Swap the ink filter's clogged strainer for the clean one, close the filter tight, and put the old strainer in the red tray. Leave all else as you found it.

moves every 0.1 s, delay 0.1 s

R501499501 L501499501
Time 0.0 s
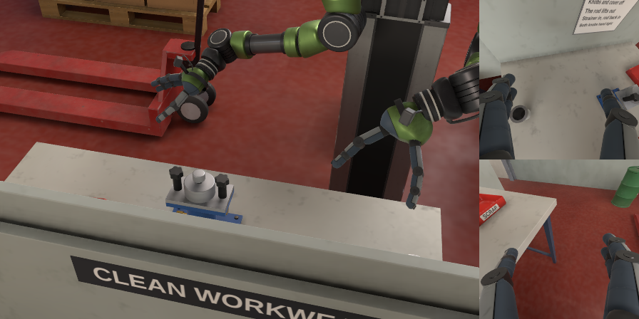C541 R443720565414551490485495599126t500425646i512574647m488574647e561658557 L558668430450566445421491561126t500575645i512426647m488426647e640660521

B499497501
B497488503
B493477507
B489465510
R495503504 B487456513
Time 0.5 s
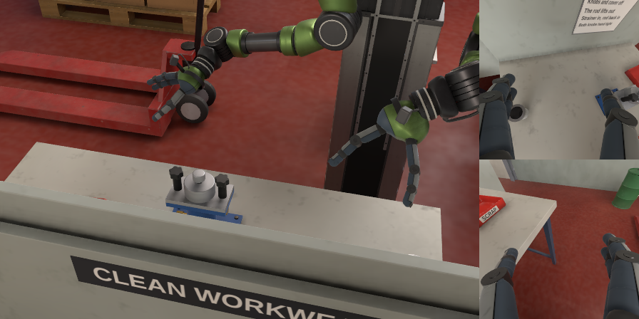C541 R439719566414550489484495599126t500425646i512574647m488574647e558658559 L556668432450566444420490559126t500575645i512426647m488426647e637660524

B485448515
B483442517
B482439517
L501500500 B483439518
B484442517
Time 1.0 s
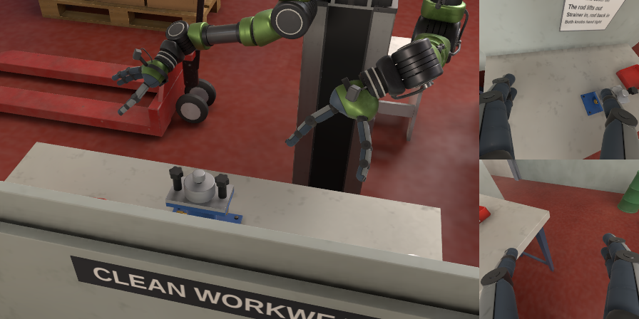C541 R412720574415551484478495597126t500425646i512574647m488574647e534658573 L537668448454566441417491555126t500575645i512426647m488426647e615660543

B484446516
B486452514
B488460512
B491471508
B494482505
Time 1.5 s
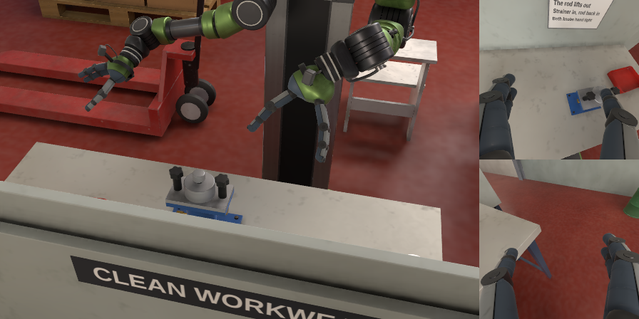C541 R389720579417551479473495596126t500425646i512574647m488574647e510658584 L520668459457567439414491550126t500575645i512426647m488426647e592660559

hold
hold
hold
hold
hold
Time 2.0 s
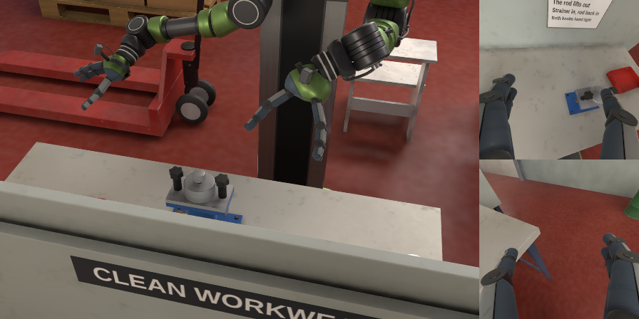C541 R388719579416551479472495596126t500425646i512574647m488574647e506658586 L520668460457566439414491550126t500575645i512426647m488426647e588660562

hold
hold
hold
hold
hold
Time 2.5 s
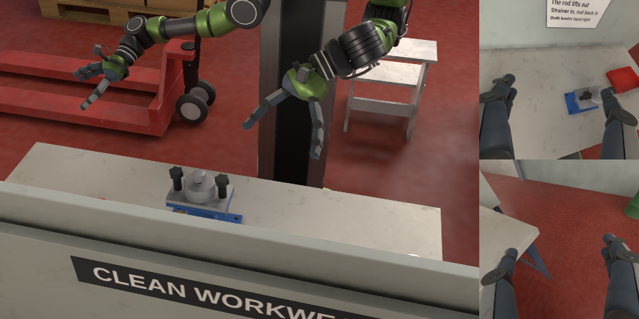C541 R387720580417551479472495596126t500425646i512574647m488574647e505658587 L519668461458567439414491550126t500575645i512426647m488426647e588660562

hold
hold
R500500500t500501500i500499500m500499500 Lt500499500i500501500m500501500
R499500496500499498500t500509500i500491500m500491500 L496502502501502498500t500491500i500509500m500509500
R498499488500497495500t500512500i500488500m500488500 L493505502503505495500t500488500i500512500m500512500
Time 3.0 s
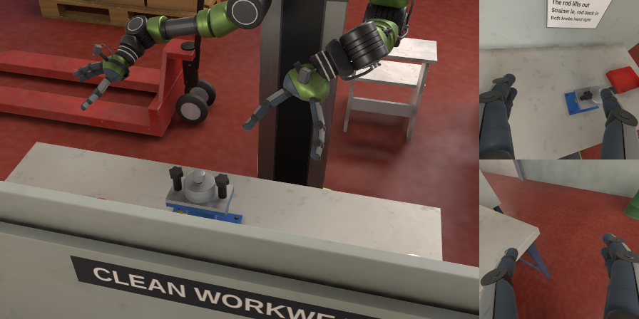C541 R387720579417551479472495596126t500426646i512573647m488573647e506658587 L519668460458567439414491550126t500574646i512427647m488427647e588660562

R496497476500495490500t500511500i500489500m500489500 L489508502505508492500t500489500i500511500m500511500
R495496465500493486500t500510499i500490499m500490499 L486510503507510491500t500489500i500511500m500511500
R495495454500492482500t500511500i500489500m500489500 L483512503508511489500t500489500i500511500m500511500
R497493447501492480500t500511500i500489500m500489500 L481514503509512488500t500489500i500511500m500511500
R501489443503493480500t500512500i500488500m500488500 L479514504509513486500t500489500i500511500m500511500
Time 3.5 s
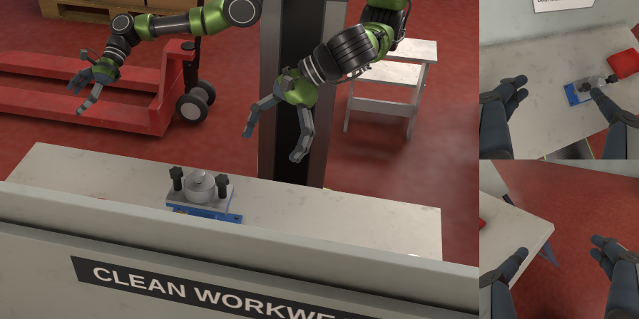C541 R385719565429565472464501593093t500444646i512554647m488554647e502659591 L513672461460577450420497560093t500556646i512446647m488446647e584659554

R506485441505494480500t500511500i500489500m500489500 L479514505510514486500t500489500i500511500m500511500
R512480440506495481500t500511500i500489500m500489500 L480514504510514486500t500489500i500511500m500511500
R516476441506497482500t500511500i500488500m500488500 L480515504510513487500t500489500i500511500m500511500
R522472444506499485500t500512500i500488500m500488500 L480515504510513487500t500489500i500512500m500512500
R526468448506502487500t500512500i500488500m500488500 L480515504509513487500t500488500i500512500m500512500
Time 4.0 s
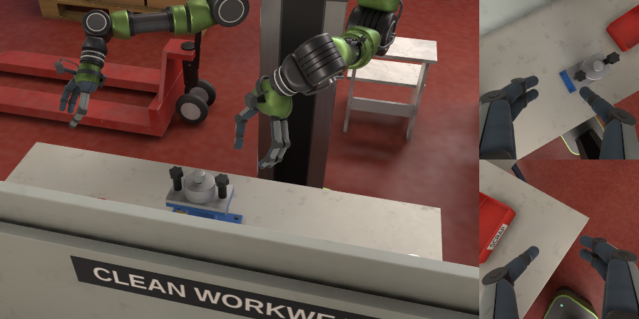C541 R389712539453584474458505591059t500461646i512537647m488537647e491661594 L504680463469590469434503575060t500539646i512462647m488462647e575654541

R531463454506504489500t500505500i500497500m500497500 L480514504509514487500t500488500i500512500m500512500
R535461459505507491500t500512497i500491498m500491498 L480514504509514486500t500488497i500509498m500509498
R540469460505508490500t500504500i500496500m500496500 L479514504510513486500t500497500i500503500m500503500
R543481457505509488500t500511497i500491498m500491498 L479515504510513487500t500490497i500508498m500508498
R544491454505509487500t500523491i500481494m500481494 L481514504509512488500t500480493i500516496m500516496
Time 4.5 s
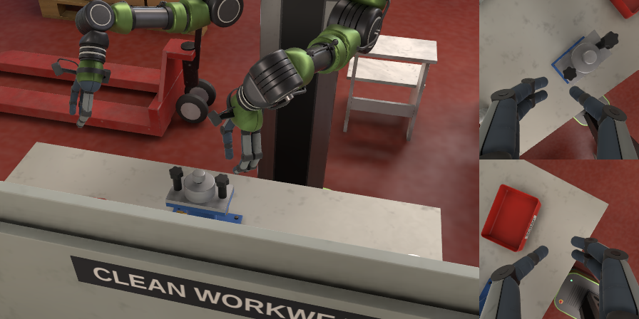C541 R403698519466593485467503594034t500475645i512526646m488526646e486661594 L495687465485598488451504587033t500525645i512475646m488475646e562644529

R545495451504508487500t500503500i500497500m500497500 L483512504508512489500t500502501i500500501m500500501
R546497452504508487500t500492503i500505502m500505502 L486510503506510491500i500495502m500495502
R548496453503507488500 L489508503505508493500
R550495456503507489500 L494504502503504495500t500505501
R552494458503507490500t500497501 L498501502
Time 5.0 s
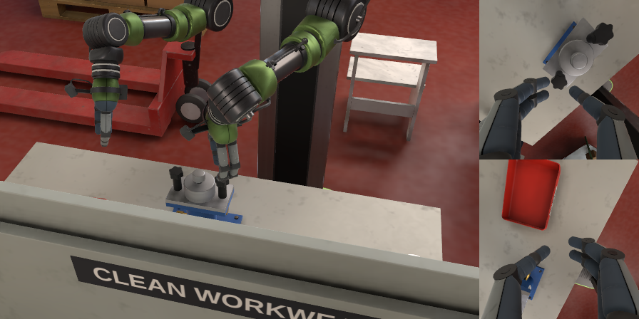C541 R422697498483598495479501598030t500476645i512523646m488523646e479661587 L488692466499600499466500594031t500525646i512477647m488477647e550631519

R553493460502507490500 Li500499500m500499500
R552492462502506491500
R548492467501505492500
R542493473501505494500
R533494481501504495500
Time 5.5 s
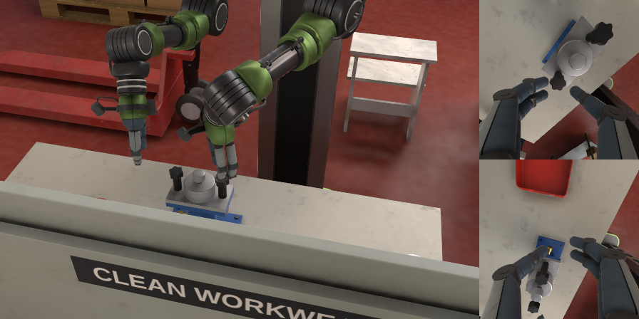C541 R444694480496600499488500599033t500474646i512524646m488524646e477659577 L488693467500600500466500594033t500526645i512476647m488476647e548628517

R524495487501503496500
R514496493
hold
hold
hold
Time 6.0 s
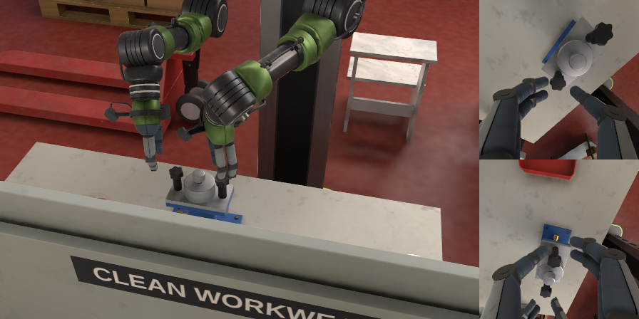C541 R452692475500600501492500600033t500474646i512524646m488524646e477659572 L488693467500600500466500594033t500526645i512476647m488476647e548628517

hold
hold
R502499501 L502498502
R502499502 L503498502
hold
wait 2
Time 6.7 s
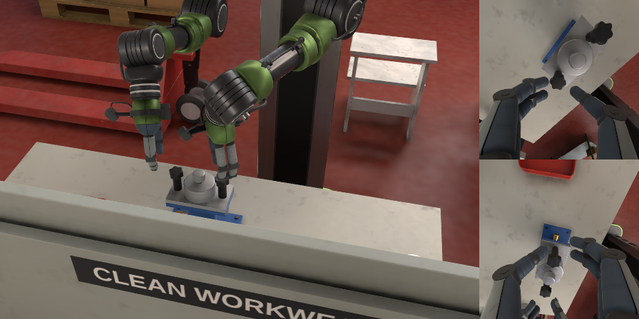C541 R452692476500600500492500600033t500474646i512524646m488524646e477659572 L488692467500600500466500594033t500526645i512476647m488476647e548629518

hold
L501503501500501500500
L502507501
L502514501500502501500
L502518501500503501500
L502518501
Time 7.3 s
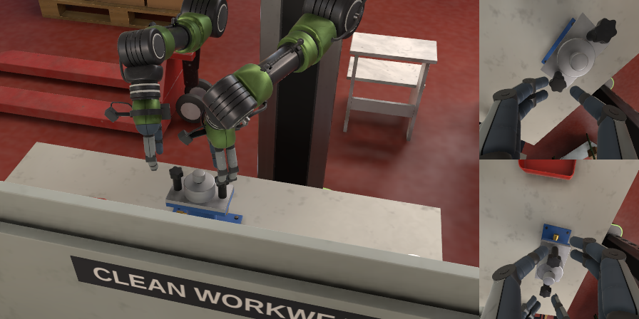C541 R452693476500600500492500600033t500474646i512524646m488524646e477659572 L488696467500600500468500595033t500526645i512476647m488476647e548628517

L502513501500502500500t500496500i500505500m500505500
Lt500495500
L502503501t500495500i500506500m500506500
Lt500495500i500505500m500505500
L502500502500498500500t500489496i500508497m500509497
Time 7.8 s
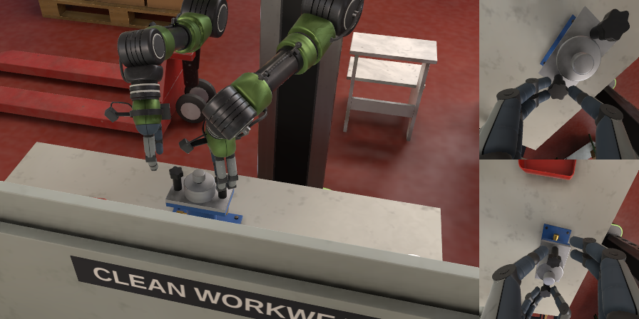C541 R452692476500600500492500600033t500474646i512524646m488524646e477659572 L488700467500600500470500595025t500522646i512480647m488480647e547626516

L501500502500489500500t500478490i500517493m500517493
L501500502500476500500t500472485i500522490m500522490
L501499501500459500500t500474487
R503498501 L502499501500445500500t500473486i500522490m500523490
R508498500 L502499501500437500500
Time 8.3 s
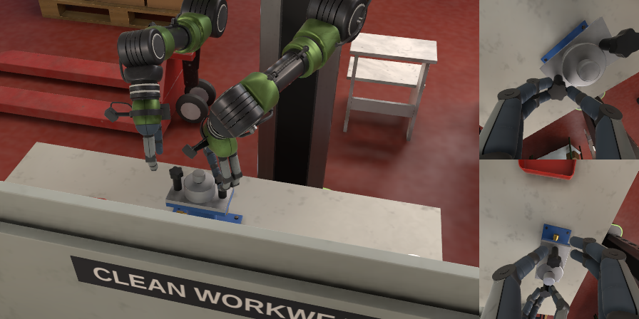C541 R452693476500600500492500600033t500474646i512524646m488524646e477659572 L488701467501600500441500581020t500519644i512482646m488481646e550631519

R514498498 L502499501500435501500i500522490
R525498495499501500500 L502498501500444501500
R533500492 L503498501500456501500t500479490i500517493m500518493
R530509493 L509498501500474501500t500493497i500506498m500506498
R520519496 L515498500t500501500i500499500m500499500
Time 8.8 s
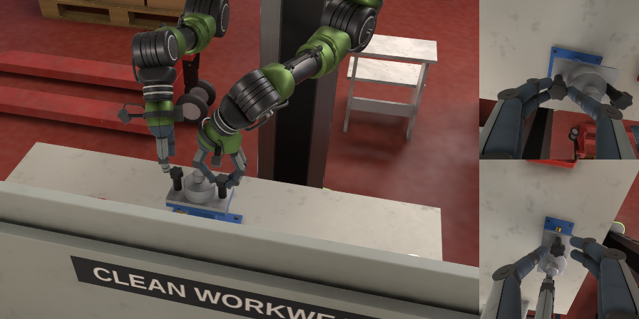C541 R460693473500600500493500600033t500474646i512524646m488524646e479659572 L488701466500600501401500511021t500520644i512482646m488482646e560645531

R510522500 L520498493499496500500t500501500i500497500m500497500
R505518501t500505500i500496500m500496500 L523499484t500499499i500495500m500494500
R503511501 L528500479t500496498i500494500m500494500
Rt500505500i500495500m500495500 L533501483t500491497
Rt500500499i500495500m500495500 L533501503t500488497
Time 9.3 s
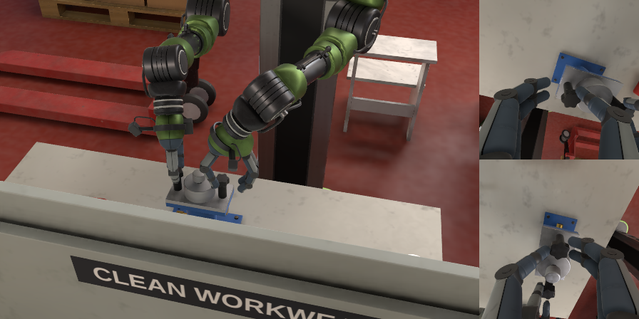C541 R463700473500600500493500600026t500478646i512521646m488521646e480659574 L495700461499600500400499504039t500533646i512478646m488478646e563646532

R502499501500498501500t500499500i500499500m500501500 L527499521t500490498
R501498502499489500500t500512496i500491497m500492497 L515498523t500498501i500498501m500498501
R500499501500476500500t500523490i500482493m500483493 Lt500502502
R500499501500459500500t500527487i500479491m500480492 Lt500504502
R500499500500445500500t500529486i500478491m500481493 L501500500t500503501i500499500m500499500
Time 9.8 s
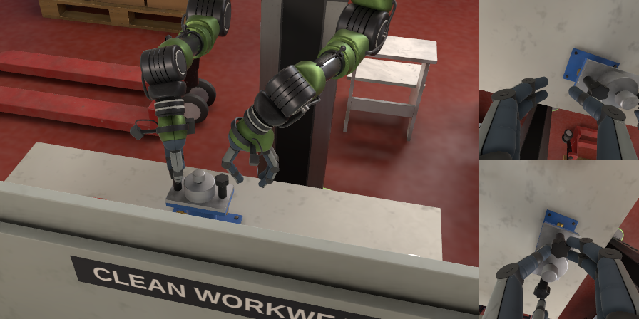C541 R464701473500600500476500597021t500481645i512520646m488517645e480659573 L504700466499600500400499504032t500524645i512475646m488475647e569651537

R500499501500436500500t500529485i500477490m500480492 Lt500502500
R500498501499434500500
R500498501499443500500i500476490 Lt500501500
R499498500499456499500t500522490i500482493m500485494 L498499501
R493498501500473499500t500508497i500494498m500495498 L492499501
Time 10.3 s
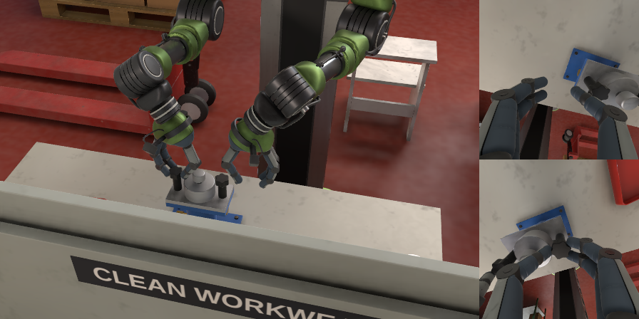C541 R464701473499600500410499543020t500482644i512520646m488518645e475656564 L504700466500600500400500504036t500527645i512474646m488474647e569651537

R487497504t500499500i500501500m500501500 L485499502
R484497512t500499500i500502500m500502500 L482500510
R482498521t500500499i500505500m500505500 L481500518
R479500527t500503498i500506500m500506500 L475499523t500506501
R474500524t500507498 L471499519t500510502
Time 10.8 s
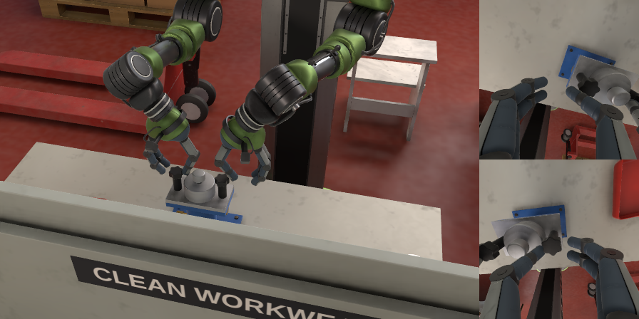C541 R461700477500600500404500527035t500469646i512522646m488520645e473655562 L499700469500600500400500504027t500518643i512474646m488474647e567650538

R476500505t500510498 L476500500t500513503
R483500482t500507498 L488501480
R496500469t500500501m500501501 L504500469t500501500
R508499467t500497501m500502501 L515499469t500498500
R519498472t500493502m500502501 L525499476t500495499
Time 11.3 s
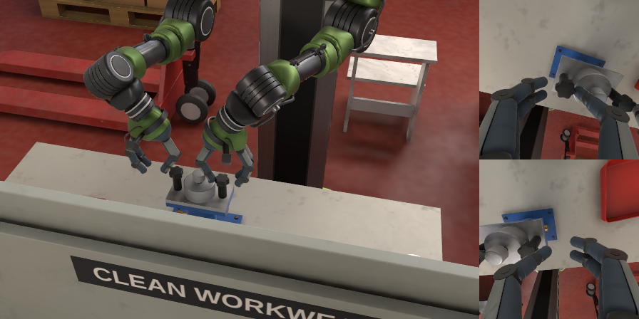C541 R452700475501600500404501527027t500481643i512525646m488524645e470654560 L491700466500600500400500505041t500532646i512474646m488474647e562647534

R526498481t500491503i500500501 L530499485t500492499
R523498501t500490503 L524499505t500491498
R515498522t500496501 L511498524t500496499
R503499533t500500499 L496498533t500500501
R494499534 L486499532t500502501
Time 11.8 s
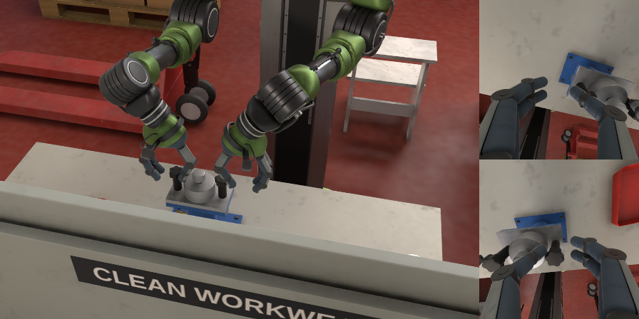C541 R461700472500600500404500527038t500471646i512526647m488525646e472653557 L500700464499600500400499504032t500523644i512474646m488474647e566648534

R484500530 L477501528t500506501
R476500523t500507499 L472501519t500510502
R478501502t500508499 L478501498t500512502
R485501481 L490500479t500506501
R498500469t500501500i500501500 L505500469t500501500
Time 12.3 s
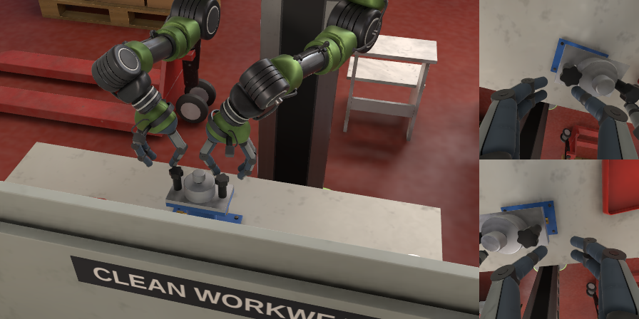C541 R454700481500600499404501527034t500474645i512525647m488525646e472656565 L492700471500600500400500505038t500529646i512474646m488474647e564650538

R508498467t500497501 L515499470t500498500
R519498471t500492502 L525499475t500495499
R526499478t500489503 L530499483t500491499
R524499500t500488503 L524500504t500489498
R516499521t500495501 L511499524t500494499
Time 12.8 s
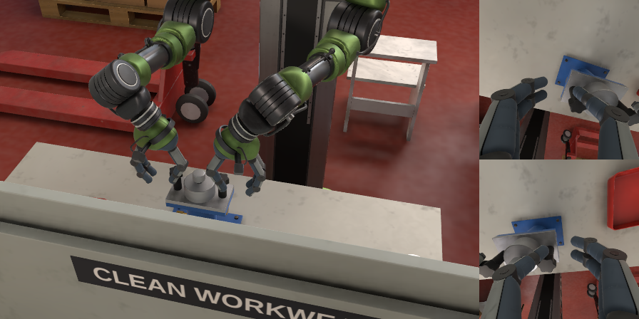C541 R457700468500600500404500527036t500473646i512526647m488525646e470652554 L498700460500600500400500504037t500528646i512474646m488474647e564646531

R504498534t500501500 L496498534t500499500
R494499534t500503499 L486498533t500502501
R484500530 L477500528t500507502
R476500522t500507499 L472501518t500510502
R478500501t500508499 L478501497t500511502
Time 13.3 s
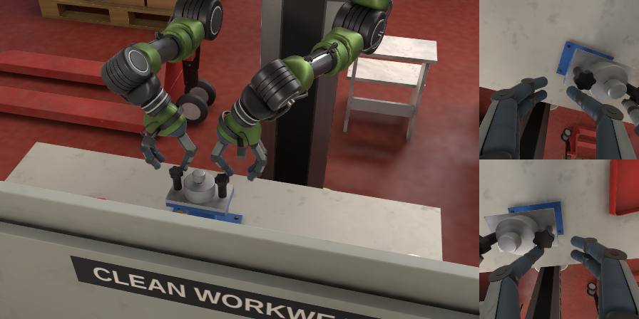C541 R458700480500600500404500527039t500469646i512526647m488525646e473656564 L496699472499600500400499504031t500522645i512474646m488474647e567651539

R486500480t500503499 L491500478t500505501
R498499469t500500499 L505499469t500499500
R508499468 L515499471
R519499471t500492502 L525499476t500495499
R526499478t500490503 L530500483t500492498
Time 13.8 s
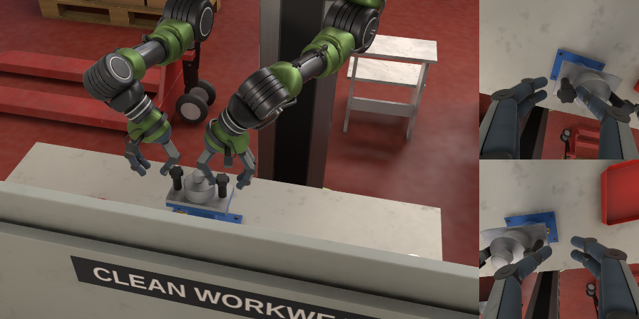C541 R453700472501600500404501527028t500481643i512526647m488525646e469653558 L492700463500600500400500505043t500534647i512474646m488474647e562646533

R524499499t500488503 L525500504t500490498
R517499519t500495501 L513499522
R507499524t500501500 L502497525t500499500
R501499516 L498498516t500502501
hold
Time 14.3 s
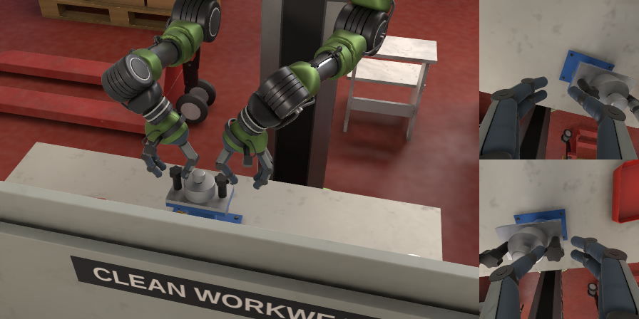C541 R461699473500600500404500527039t500469646i512526647m488525646e472654559 L501699465499600500400499504032t500523644i512474646m488474647e567649536

Rt500504499 Lt500506501
Rt500506499
R499500502t500507499 L497501502t500509502
R495500511t500508499 L493501509t500510502
R490500520 L486501518t500511502
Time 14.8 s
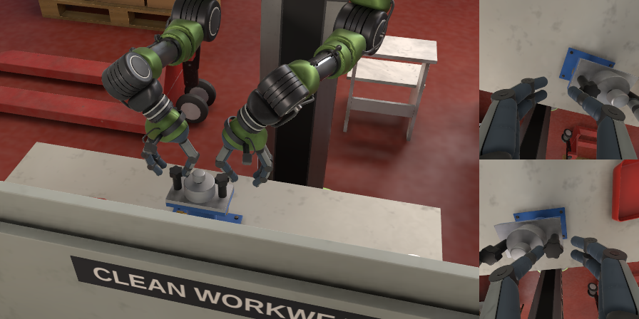C541 R461699474500600500404500527040t500469646i512526647m488525646e472654560 L500699466499600500400499504031t500522644i512474646m488474647e567650536

R482500526t500509498 L477501522t500512503
R476500523t500511498 L471500519t500515503
R476500503t500511497 L475500499t500516503
R484501481t500503499 L488500479t500506501
R497500468t500497501 L504500469t500496499
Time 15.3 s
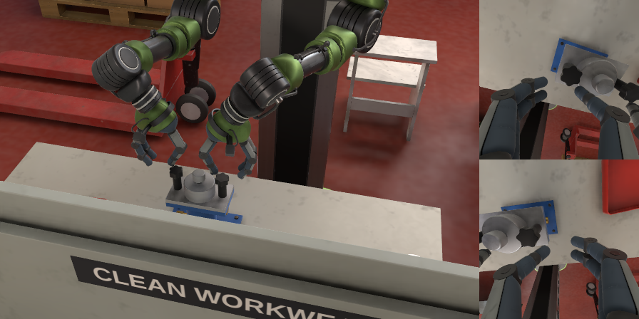C541 R454700481500600499404501527030t500478644i512526647m488525646e472656565 L491699472500600500400500505043t500534647i512474646m488474647e564650538

R509499467t500495502 L515500469t500493499
R520498472t500492502 L524499477t500493499
R526499480t500489503 L529499485t500492499
R523499501t500489502 L523499505t500490498
R514498521t500496501 L511498524t500495499
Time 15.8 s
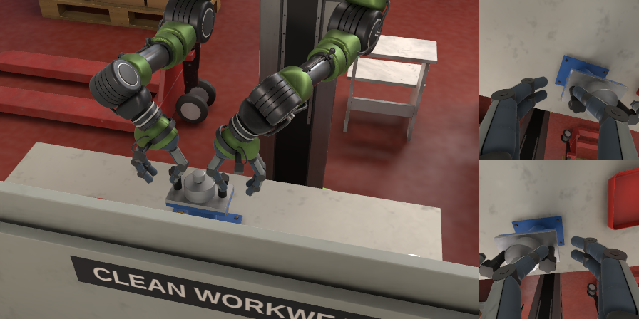C541 R458700468500600500404500527036t500473646i512526647m488525646e470652554 L498700460500600500400500504037t500528646i512474646m488474647e564646531

R503499534t500501500 L496498533t500499500
R494499534 L487499532t500502501
R484500530t500505499 L477501527t500506501
R477500522t500507498 L472501518t500510502
R478500501t500508498 L477501498t500511502
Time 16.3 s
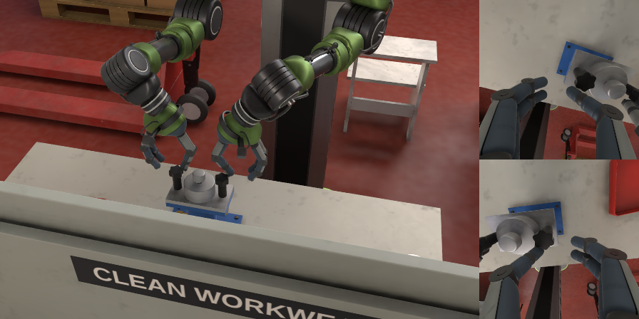C541 R458699480500600500404500527040t500469647i512526647m488525646e473656564 L496699472499600500400499504030t500521644i512474646m488474647e567651539

R486500481t500504499 L490500479
R497499469t500501500 L505500470t500501500
R508499468t500497501 L515499471t500498500
R519499471t500493502 L525499475t500495499
R526500479t500490503 L530499483t500491499
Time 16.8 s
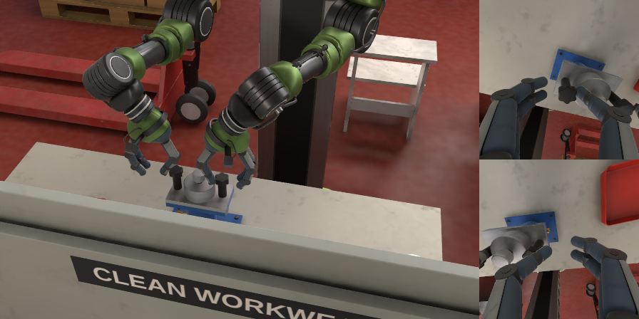C541 R453699472501600500404501527028t500481644i512526647m488525646e469653558 L492699463500600500400500505044t500535646i512474646m488474647e562646533

R524500500t500488503 L524500504t500489499
R516499521t500494501 L511499524t500494499
R504498533t500500499 L496498533t500499500
R494498534t500503499 L487498533t500502500
R484500530 L477500528t500507501
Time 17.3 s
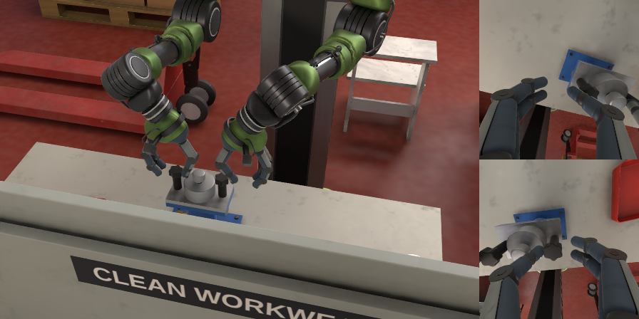C541 R461699474500600500404500527041t500467646i512526647m488525646e472654560 L500699466499600500400499504029t500520644i512474646m488474647e567650536

R477500522t500507499 L472501518t500510502
R478500501t500508499 L478501498t500511502
R484500482t500503500 L489500480t500503501
R487500481 L493499478t500494499i500503499m500503499
R487499490t500498500 L491499487t500497500i500503500m500503500
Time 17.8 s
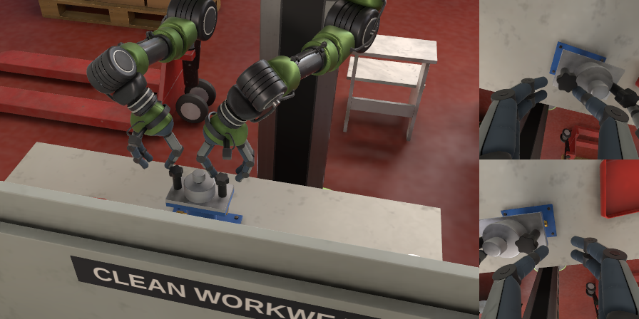C541 R452699478501600500404501527032t500477645i512526647m488525646e471655562 L491699469500600500400500504038t500529646i512474646m488474647e563648536

R491499499t500495501 L492499497t500499500i500504500m500505500
R495498503t500497500 L495499502t500503500i500504500
Rt500499500 Li500504500m500505500
Li500504500m500505500
Lt500500501i500501500m500501500
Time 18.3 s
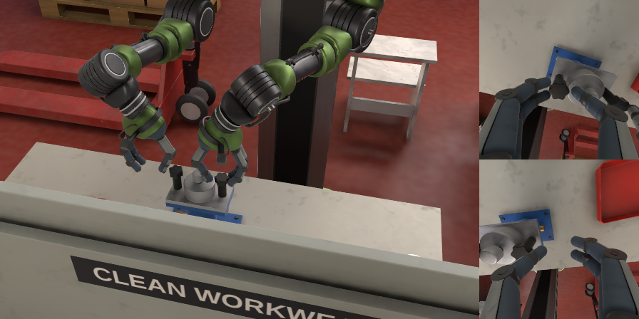C541 R449699477500600500404500527036t500473646i512526647m488525646e469654560 L488699467500600500400500504031t500528645i512480646m488480646e561646533

Lt500493499i500504499m500504499
L501499500t500484496i500509497m500510497
L501497501t500478491i500516494m500516494
L501492501t500481492
L502487502t500482493i500517494m500516494
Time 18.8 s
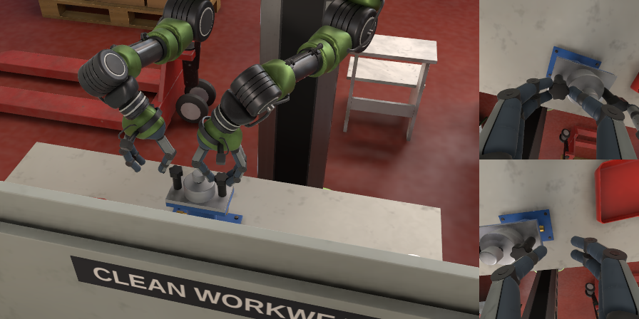C541 R449699477500600500404500527036t500473646i512526647m488525646e469654560 L488699466500600500400500504022t500521644i512482646m488483646e560646533

L502483501t500483494
L501482501
L501487500
hold
hold
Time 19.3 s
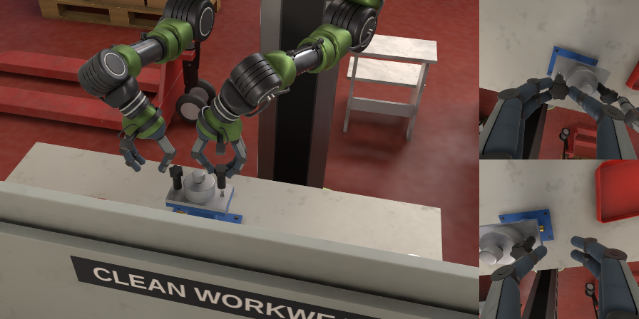C541 R449699477500600500404500527036t500473646i512526647m488525646e469654560 L488693467500600500400500504021t500521644i512482646m488484646e560646533

hold
R509499499 L506500500500497500500
R516499496 L511501499500494500500
R518499488 L519504497500488500500
R517499480 L526506496500483500500
R521499475t500492502 L532508494500479500500
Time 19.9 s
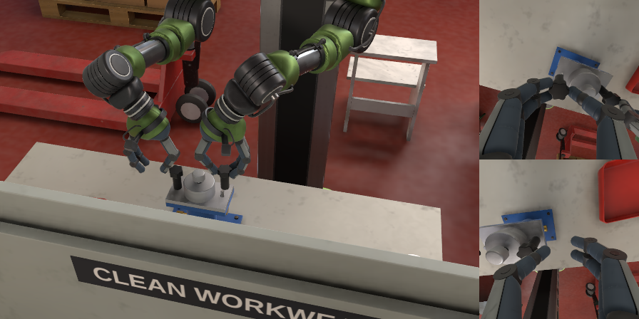C541 R452699475500600500404500527029t500480644i512526647m488525646e469654559 L491694466500600500400500498021t500521644i512482646m488484646e562647534

R526500479t500489503 L534511492500478500500
R524501499t500487503 L534515493500478500500
R517500518t500493502i500498500m500499501 L532518494500479500500
R514499521t500501500 L528521497500482500500
R514498512t500506499i500495500m500497500 L522524498499485500500
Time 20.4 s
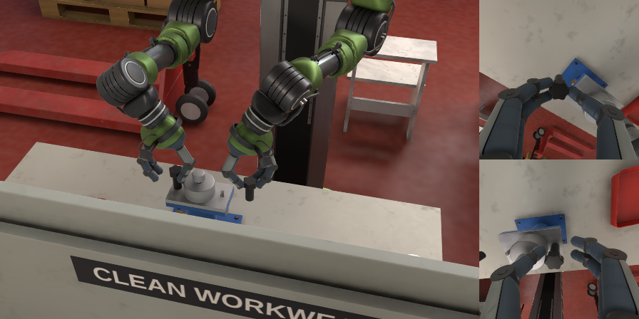C541 R460700470500600500404500527038t500470646i512526647m488525646e472653557 L505699462500600501406500466021t500521644i512482646m488484646e570652540

R511500502t500503499i500495500m500495500 L516527498499488500500
Ri500494500m500494500 L512530497500491500500
Ri500495500m500495500 L508531497
Rt500503499i500498499m500498499 L506531499500497500500
Rt500510498i500494498m500494498 L504531501
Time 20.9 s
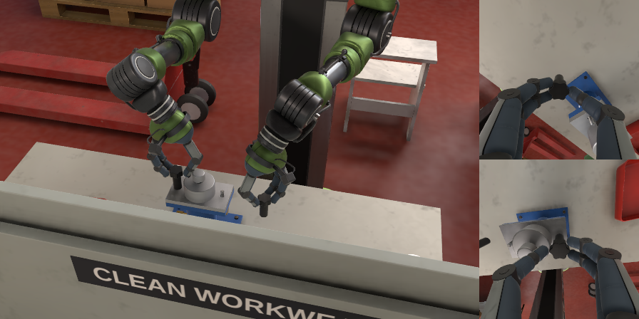C541 R463699473500600500404500527028t500475645i512520647m488520647e473654559 L511711461500600501413500450021t500521644i512482646m488484646e573654542

Rt500517495i500489496m500489496 L503531502
R502498501t500519492i500485494m500484494 L502531501
R502496501 L501530501
R501491501t500518493i500484494m500482494 L500525501t500484494i500518493
R501486501 L501518501
